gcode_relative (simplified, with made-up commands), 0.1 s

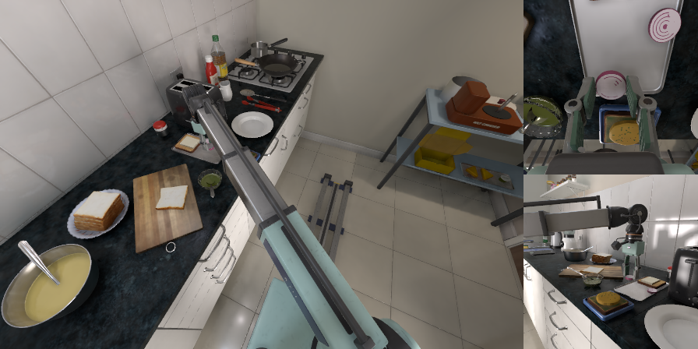R 518 680 72, -1 0 -100, 100 3 -1, 37. Base. Camera 24 201 669, 57 25 -78, 41 -91 0

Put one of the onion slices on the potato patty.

G91 G1 X4.7 Y-25.4 Z-0.1 A-0.2 B-0.1 C-0.7 S37.3
